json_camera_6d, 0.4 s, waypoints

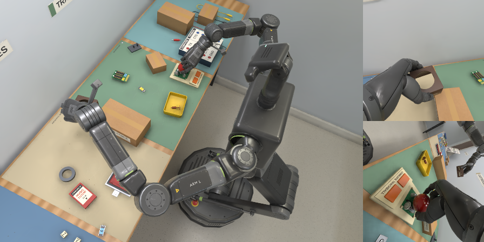R 14 -271 1309, -57 26 78, -33 79 -51, 34, tips 14 13 124, 15 79 125, 6 45 63, -10 43 56, -22 41 51. L -362 -49 959, 2 2 100, 97 26 -2, 72, tips 15 -5 124, 21 -92 126, 4 -92 125, -12 -92 121, -27 -90 109. Base. Camera 1041, 12 -50 -86
{"right": {"position": [0.014, -0.271, 1.309], "rotation": [0.748, 0.554, 0.367, -0.335, 0.791, -0.512], "gripper": 0.034, "thumb": [0.014, 0.013, 0.124], "index": [0.015, 0.079, 0.125], "middle": [0.006, 0.045, 0.063], "ring": [-0.010, 0.043, 0.056], "little": [-0.022, 0.041, 0.051]}, "left": {"position": [-0.362, -0.049, 0.959], "rotation": [0.260, -0.965, 0.016, 0.965, 0.260, -0.023], "gripper": 0.072, "thumb": [0.015, -0.005, 0.124], "index": [0.021, -0.092, 0.126], "middle": [0.004, -0.092, 0.125], "ring": [-0.012, -0.092, 0.121], "little": [-0.027, -0.090, 0.109]}, "base": [0.000, 0.000, 0.000]}

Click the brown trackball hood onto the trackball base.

{"right": {"position": [0.014, -0.269, 1.311], "rotation": [0.747, 0.553, 0.368, -0.334, 0.791, -0.512], "gripper": 0.019, "thumb": [0.015, 0.036, 0.120], "index": [0.017, 0.056, 0.121], "middle": [0.006, 0.045, 0.063], "ring": [-0.010, 0.043, 0.056], "little": [-0.021, 0.041, 0.052]}, "left": {"position": [-0.362, -0.049, 0.959], "rotation": [0.261, -0.965, 0.016, 0.965, 0.260, -0.023], "gripper": 0.057, "thumb": [0.019, -0.064, 0.106], "index": [0.021, -0.057, 0.122], "middle": [0.005, -0.072, 0.122], "ring": [-0.012, -0.084, 0.122], "little": [-0.026, -0.090, 0.109]}, "base": [0.000, 0.000, 0.000]}
